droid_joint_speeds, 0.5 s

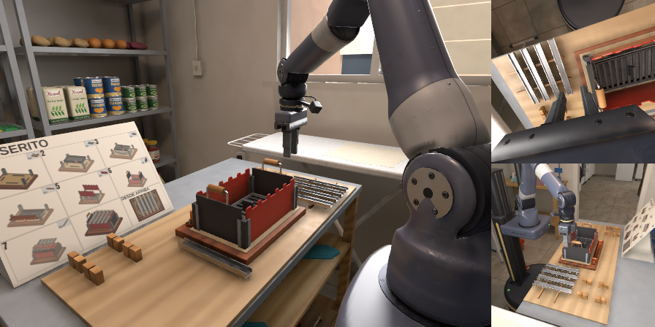R joints 35 38 76 0 65 -36, 465 -290 186, 0 -1 -100, 0 100 -1, 30. Torso joints 535. Base. Camera 77 462 427, 56 -77 -31, -81 -59 -1

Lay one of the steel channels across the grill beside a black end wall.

[0.15, 0.28, 0.10, 0.04, -0.37, -0.17, 0.73, 0.000, 0.000, 0.000, 0.000]
